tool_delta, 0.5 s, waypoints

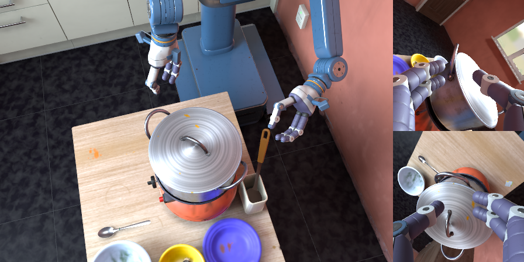R -116 855 565, -12 97 -19, 53 23 82, 37, tips 0 -28 145, 12 27 147, -12 27 147. L 195 943 463, -67 18 -73, -56 -76 33, 36, tips 0 27 145, 12 -26 146, -12 -26 147. Camera 1381, -3 90 44, 100 3 0

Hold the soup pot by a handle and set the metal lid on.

R501500500500500500501t500500500i500500500m500500500 L502501486500498500501t500500500i500500500m500499500
